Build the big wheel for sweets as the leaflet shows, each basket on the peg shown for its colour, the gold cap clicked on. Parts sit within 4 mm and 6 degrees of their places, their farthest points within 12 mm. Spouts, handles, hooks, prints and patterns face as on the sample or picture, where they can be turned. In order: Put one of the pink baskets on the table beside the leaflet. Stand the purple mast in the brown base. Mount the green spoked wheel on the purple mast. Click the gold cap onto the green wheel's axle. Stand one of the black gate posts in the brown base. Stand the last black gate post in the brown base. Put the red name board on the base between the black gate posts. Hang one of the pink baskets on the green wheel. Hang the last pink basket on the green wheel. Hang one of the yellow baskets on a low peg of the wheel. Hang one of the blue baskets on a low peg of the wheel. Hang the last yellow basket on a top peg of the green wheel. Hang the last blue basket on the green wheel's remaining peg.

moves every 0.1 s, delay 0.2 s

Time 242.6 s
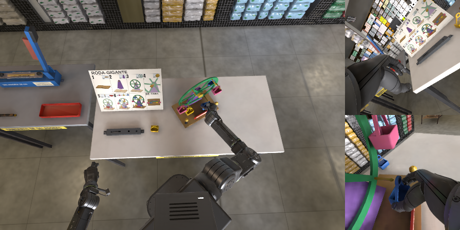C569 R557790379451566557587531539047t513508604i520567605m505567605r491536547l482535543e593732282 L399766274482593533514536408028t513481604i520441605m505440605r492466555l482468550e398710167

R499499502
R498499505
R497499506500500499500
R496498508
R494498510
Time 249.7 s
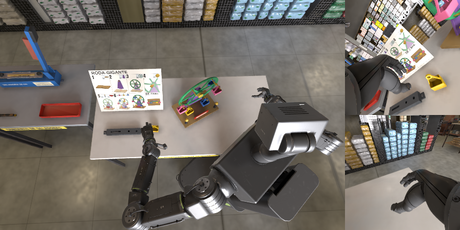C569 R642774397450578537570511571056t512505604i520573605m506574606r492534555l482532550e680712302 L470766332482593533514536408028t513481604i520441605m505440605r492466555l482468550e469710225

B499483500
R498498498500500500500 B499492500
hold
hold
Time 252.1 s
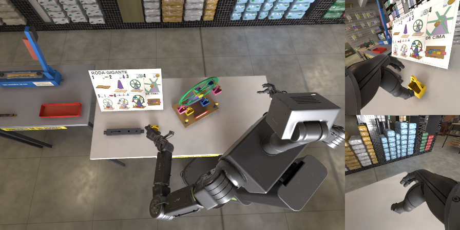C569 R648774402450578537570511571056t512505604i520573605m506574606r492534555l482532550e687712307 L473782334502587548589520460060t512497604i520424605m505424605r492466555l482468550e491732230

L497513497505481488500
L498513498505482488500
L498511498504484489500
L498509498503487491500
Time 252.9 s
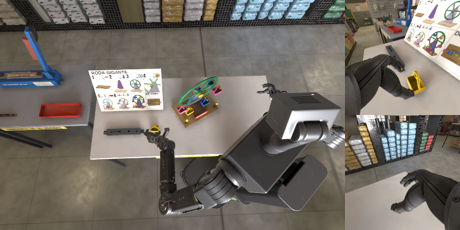C569 R648774402450578537570511571056t512505604i520573605m506574606r492534555l482532550e687712307 L471789334504582557600500494060t512497604i520424605m505424605r492466555l482468550e500739233

hold
hold
L499499499
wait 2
L499500500
hold
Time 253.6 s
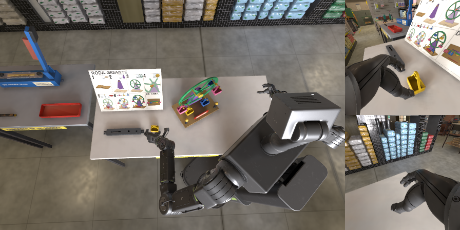C569 R648774402450578537570511571056t512505604i520573605m506574606r492534555l482532550e687712307 L471789334504582557600500494060t512497604i520424605m505424605r492466555l482468550e500739233

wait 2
L501509506500499500500e502505509
L502518513500498501500e506510517
L502524517
L502524518
L502523516500499500500
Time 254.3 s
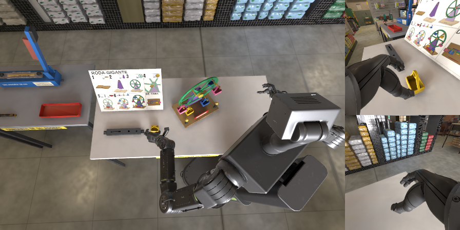C569 R648774402450578537570511571056t512505604i520573605m506574606r492534555l482532550e687712307 L471793336503582557600500495060t512497604i520424605m505424605r492466555l482468550e501742238

L501519514
L500513509
L500506504
hold
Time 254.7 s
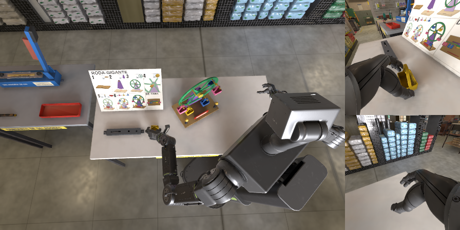C569 R648774402450578537570511571056t512505604i520573605m506574606r492534555l482532550e687712307 L472800342502582557600501496060t512497604i520424605m505424605r492466555l482468550e504745244

Lt500497500i500502500m500503500
Lt500492500i500508500m500508500
Lt500488500i500512500m500512500
Lt500489500i500512500m500512500
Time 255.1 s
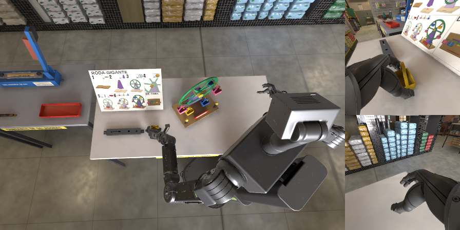C569 R648774402450578537570511571056t512505604i520573605m506574606r492534555l482532550e687712307 L472801343502582557600501496054t512494605i520427605m505428605r492466555l482468550e504745245

Lt501500500i500502500m500501500
Lt501494499m500500499l500499500
Lt501488499i499501500m500502499r500500498l500499499
Lt500485499i499504500m500505499l501500498
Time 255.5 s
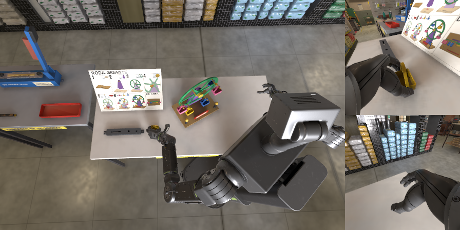C569 R648774402450578537570511571056t512505604i520573605m506574606r492534555l482532550e687712307 L472801343502582557600501496048t513493605i520432606m505432605r492466555l482468550e504745245

Lt500488499i499506499m500506499r500500497l501500498
Lt500488499i500508499m500508499l501500498
Lr500500498l500500498
Lr500500498l500500498
hold
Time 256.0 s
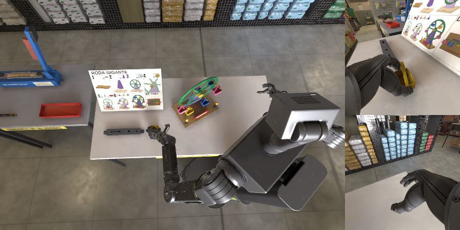C569 R648774402450578537570511571056t512505604i520573605m506574606r492534555l482532550e687712307 L472801343502582557600501496046t513491604i520432605m505431605r492466552l483467547e504745245

Li499506500r500500498l500500498
hold
L500494499r500500498l500499498
L500485499
L501474494499500500500
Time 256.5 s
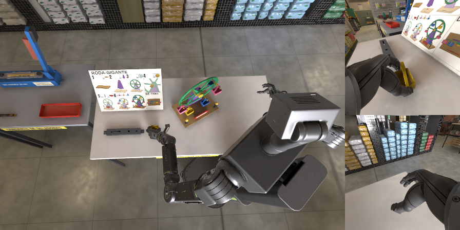C569 R648774402450578537570511571056t512505604i520573605m506574606r492534555l482532550e687712307 L472801343502582557600501496047t513491605i520432606m506432606r492467550l482467544e504745245

L503466487497499501500i500506499r500499499l500499499e489490484
L508461476494498503500e489488477
L512458464492497505500e491487471
L515458455490496506500e493487466
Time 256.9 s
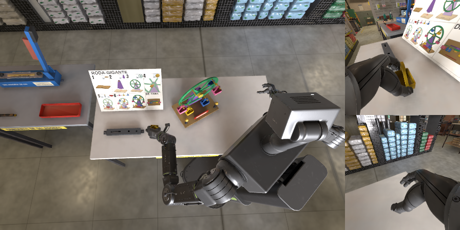C569 R648774402450578537570511571056t512505604i520573605m506574606r492534555l482532550e687712307 L472792340501583556600501497046t513491605i520432606m506432606r492466548l482466543e501742240

L515460449489495507500r500499499e494485465
L510462446489494506500e500486464
L502464445490494505500e530502462
L491468444492494504500e547509461
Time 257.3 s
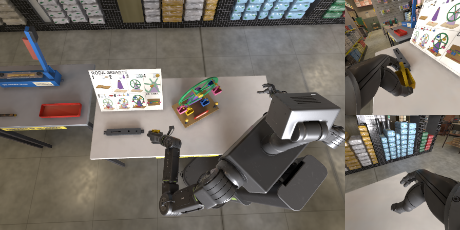C569 R648774402450578537570511571056t512505604i520573605m506574606r492534555l482532550e687712307 L477779325492589546600508501046t513491605i520432605m506432606r492465547l482465543e500738228

L480472442493493503500e541503461
L470475442494493502500e520488461
L462478446496493501500e502475462
L461481453498494500500e493470466
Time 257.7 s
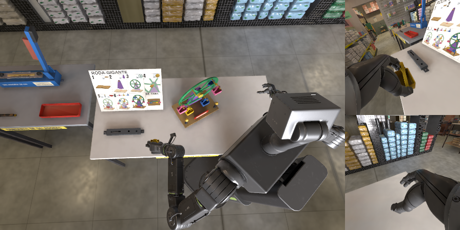C569 R648774402450578537570511571056t512505604i520573605m506574606r492534555l482532550e687712307 L473768306486592537599512507046t513491605i520432605m506432606r492465547l482465543e511738214

L464485462499495500500
L473489473
L484494485
hold
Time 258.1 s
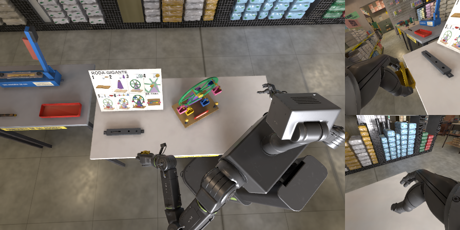C569 R648774402450578537570511571056t512505604i520573605m506574606r492534555l482532550e687712307 L461762290484593534598512513046t513491605i520432605m506432606r492465547l482465543e509728204

hold
hold
hold
hold
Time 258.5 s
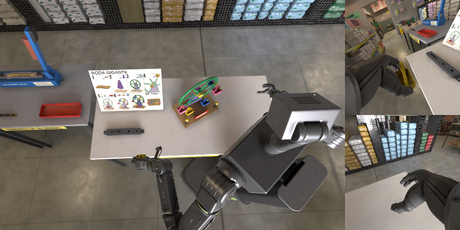C569 R648774402450578537570511571056t512505604i520573605m506574606r492534555l482532550e687712307 L458761288484593533598512514046t513491605i520432605m506432606r492465547l482465543e509727203

hold
B496500500
B489499500
B480498501
B472497501
B464496501
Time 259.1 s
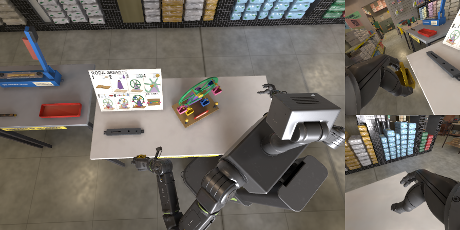C569 R649774400451579537570511571056t512505604i520573605m506574606r492534555l482532550e690712304 L460761286484593533598512514046t513491605i520432605m506432606r492465547l482465543e512727200

B458495502
B452494502
B447493502
B443493502
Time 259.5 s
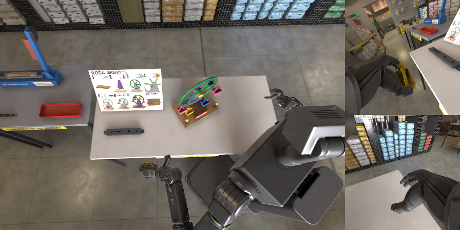C569 R662774389450578537569511571056t512505604i520573605m506574606r492534555l482532550e704712292 L473761274483593533598512514046t513491605i520432605m506432606r492465547l482465543e527727188

B439493502
B436493502
B434492503
B434492503
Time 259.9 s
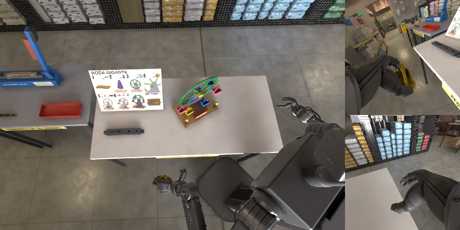C569 R681774372450578537569511572056t512505604i520573605m506574606r492534555l482532550e724712275 L493761256483593533598512515046t513491605i520432605m506432606r492465547l482465543e547727170

B435493502
B437493502
B439493503
B442493503
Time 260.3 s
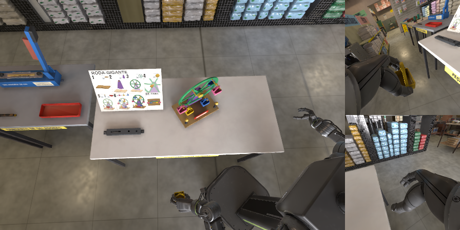C569 R703774353449578536568511572056t512505604i520573605m506574606r492534555l482532550e746712257 L515761236483593533598513516046t513491605i520432605m506432606r492465547l482465543e570727150

B446494502
B452494501
B458495501
B465496501
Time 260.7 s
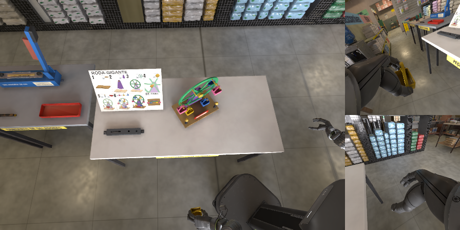C569 R721774337449578536568511573056t512505604i520573605m506574606r492534555l482532550e764712242 L535760219482593533598513516046t513491605i520432605m506432606r492465547l482465543e589727134

B472497501
B480497501
B488498501
hold
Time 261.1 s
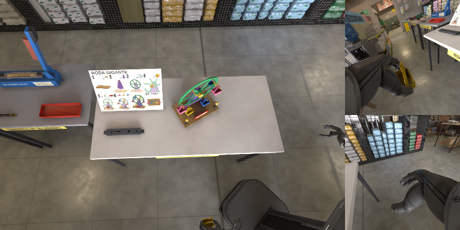C569 R732774328449578536568511573056t512505604i520573605m506574606r492534555l482532550e774712234 L546761209482593533598513517046t513491605i520432605m506432606r492465547l482465543e599727126

B499496500
B499489500
B498481501
B497474501
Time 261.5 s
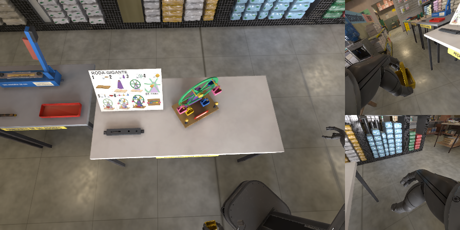C569 R733774328449578536568510573056t512505604i520573605m506574606r492534555l482532550e777712235 L547761208483593533598512517046t513491605i520432605m506432606r492465547l482465543e602727126

B496466501
B495460501
B494454501
B494449501
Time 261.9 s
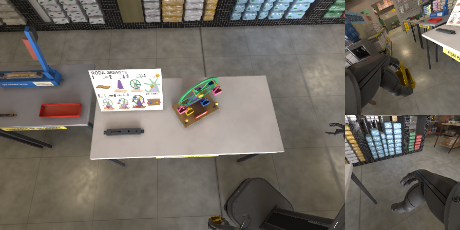C569 R744774336449578536567511573056t512505604i520573605m506574606r492534555l482532550e788712244 L558761216483593533598512517046t513491605i520432605m506432606r492465547l482465543e614727135

B494445502
B493441502
B492437502
Lt501487499m499507498r499499500 B492435502
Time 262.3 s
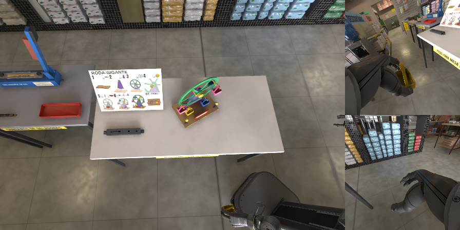C569 R761774350449578535567511573056t512505604i520573605m506574606r492534555l482532550e807712259 L576761229482593533598512518046t513491605i520432605m506432606r492465547l482465543e633727149

B493434502
B493433502
B492433502
B492435502
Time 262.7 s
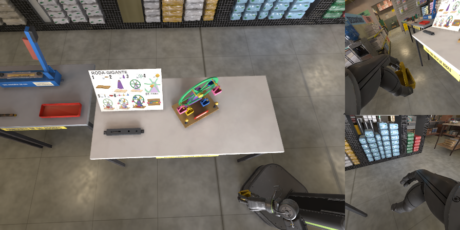C569 R784774369449578535567511574056t512505604i520573605m506574606r492534555l482532550e830712278 L600761246482593532598513518046t513491605i520432605m505432605r491464547l482465543e657727167

B493437502
L500500499 B493439502
B493442502
B494447502
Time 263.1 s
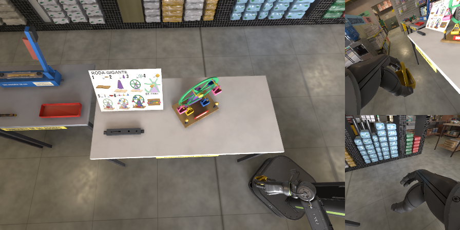C569 R806774387448578535566511574056t512505604i520573605m506574606r492534555l482532550e852712296 L622761264482593532597513519046t513491605i520432605m505432605r491464547l482465543e680727184

B494452501
B495458501
B496464501
B497471501
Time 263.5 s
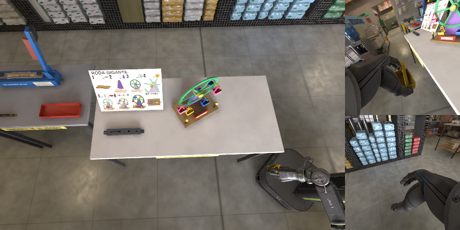C569 R823774402448578534566511575056t512505604i520573605m506574606r492534555l482532550e869712310 L641761278482593532597513519046t513491605i520432605m505432605r491464547l482465543e697727197

B497478501
B498485501
B499492500
B502497500
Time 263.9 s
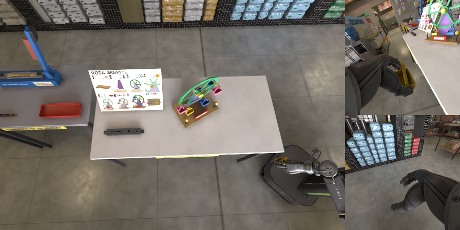C569 R832774409448578534565511575056t512505604i520573605m506574606r492534555l482532550e877712317 L650761284481593532597513520046t513491605i520432605m505432605r491464547l482465543e706727203

B507496500
B514492500
B520487501
B527483501
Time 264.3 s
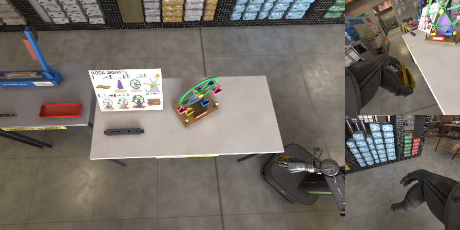C569 R832773411448578535566510575056t512505604i520573605m506574606r492534555l482532550e876712320 L650761286482593532597512520046t513491605i520432605m505432605r491464547l482465543e705727207

B533479501
B539476501
B543473502
B548470502
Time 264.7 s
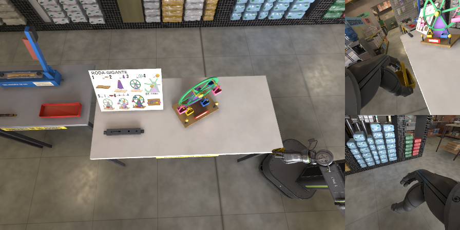C569 R829774427448578534565511575056t512505604i520573605m506574606r492534555l482532550e872712337 L646761301481593532597513520046t513491605i520432605m505432605r491464547l482465543e701727223

B552468502
Lt499487499m501507499 B555466502
B557464502
B558463502
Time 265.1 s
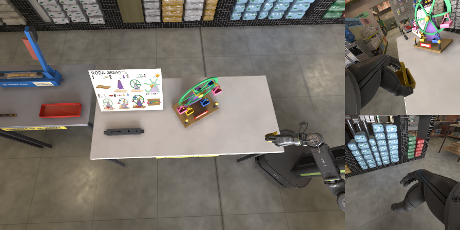C569 R821774452448578534565511575056t512505604i520573605m506574606r492534555l482532550e866712363 L640761325481593532597513520046t513491605i520432605m505432605r491464547l482465543e696727248

B559463502
Lt501486499 B559464502
B558464502
B557465502
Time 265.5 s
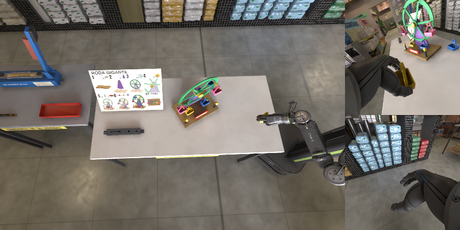C569 R813774482448578533564511576056t512505604i520573605m506574606r492534555l482532550e858712394 L633761354481593532597513521047t511491605i520432605m506432605r491464547l482465543e689727277

B555466502
Lt502487499 B551468502
B547471502
B543474502
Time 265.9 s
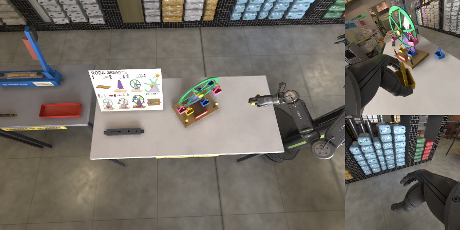C569 R805774511447578533564511576056t512505604i520573605m506574606r492534555l482532550e851712422 L625761382481593532597512522046t512491605i520432605m506432605r491464547l482465543e682727304

B538476501
B532480501
B526484501
B519488501
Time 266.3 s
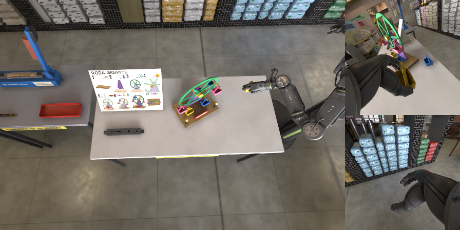C569 R799774532447578533564511576056t512505604i520573605m506574606r492534555l482532550e845712442 L619761402481593531597512522047t513491605i520432605m506432605r491464547l482465543e677727323

B512492500
B506496500
hold
hold
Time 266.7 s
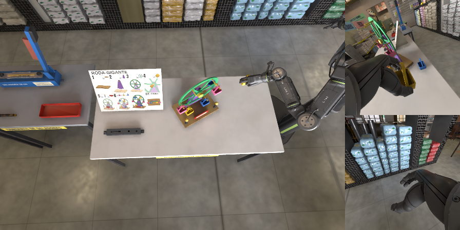C569 R796774540447578533563511577056t512505604i520573605m506574606r492534555l482532550e843712449 L617761411481593531597513522047t513491605i520432605m506432605r491464547l482465543e675727330

hold
hold
hold
L491494492501498500500
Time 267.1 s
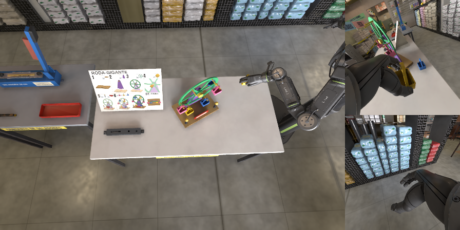C569 R796774540447578533563511577056t512505604i520573605m506574606r492534555l482532550e843712449 L617761410481593532597513522047t513491605i520432605m506432605r491464547l482465543e675727330

L481487482502496499500
L469479471504493498500
L461475466505491498500e495481487
L456473463505490499500e495482488
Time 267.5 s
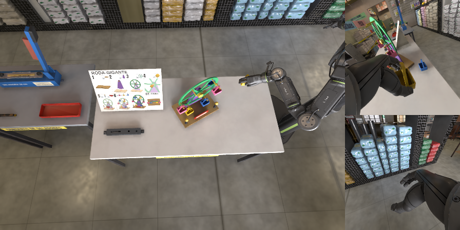C569 R796774540447578533563511577056t512505604i520573605m506574606r492534555l482532550e843712449 L614758407480593533596511525047t513491605i520432605m506432605r491464547l482465543e675724328

L453472464506491499500e494485492
L451473465506491500500e492487495
L449473467507491500500t502486499m499507499e488489499
L448474470507491501500e484489502
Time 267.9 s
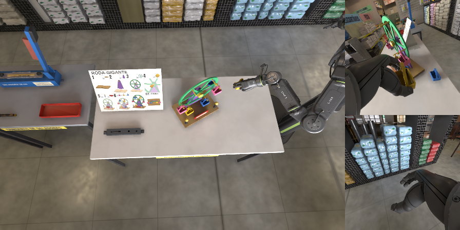C569 R796774540447578533563511577056t512505604i520573605m506574606r492534555l482532550e843712449 L599749394479591537593507536047t513491605i520432605m506432605r491464547l482465543e673719324

L446476472508491501500e481490505
L444477475508492501500e477488507
L444479477508492501500e474486509
L450482482507493502500e475486509
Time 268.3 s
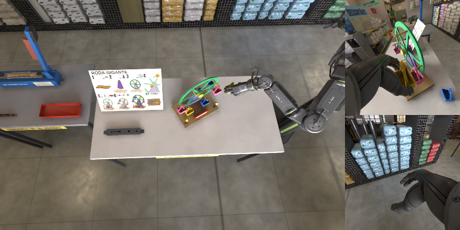C569 R796774540447578533563511577056t512505604i520573605m506574606r492534555l482532550e843712449 L581741384475587542589503546046t514491605i520432605m505432605r491464547l482465543e667715325

L459486487506495502500
L475492492t500487498m500507498
L488496497
hold
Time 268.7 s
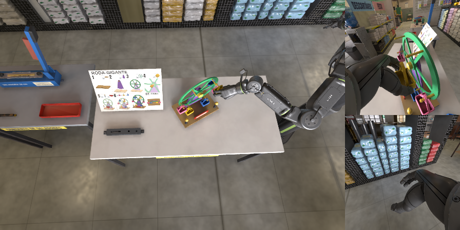C569 R796774540447578533563511577056t512505604i520573605m506574606r492534555l482532550e843712449 L564735378471583548586500552046t514491605i520432605m505432605r491464547l482465543e659710328

hold
hold
hold
hold
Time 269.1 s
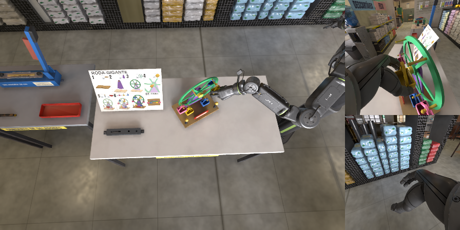C569 R796774540447578533563511577056t512505604i520573605m506574606r492534555l482532550e843712449 L562734378470582548585501552047t514491604i520432605m505432605r491464547l482465543e659710328

L501500501
hold
Lt499487499
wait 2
L499499502500502501500
L498499503499504502500
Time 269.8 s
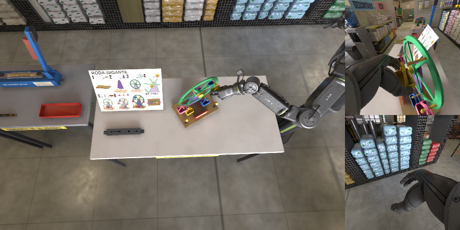C569 R796774540447578533563511577056t512505604i520573605m506574606r492534555l482532550e843712449 L562735378470582548585501552047t512491604i520432605m505432605r491464547l482465543e659710328

L497499505
L496499507
L495499509
L494499511
